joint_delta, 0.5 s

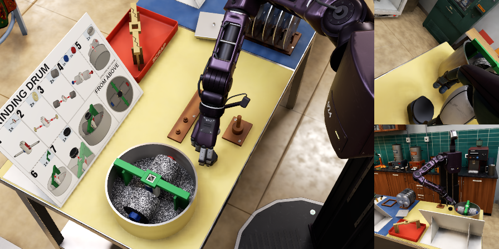R joints 53 62 -98 116 57 -27 -5, 348 -137 896, 0 0 -100, 40 92 0, 58, tips 13 5 105, 20 76 106, 5 76 105, -8 34 55, -18 33 49. Torso joints 800. Base. Camera 468 514 2060, -5 -54 -84, -99 11 -1

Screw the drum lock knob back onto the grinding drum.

R468472492444487539486499t500498500i500499499m500499500r500500501l500500501 B500500500
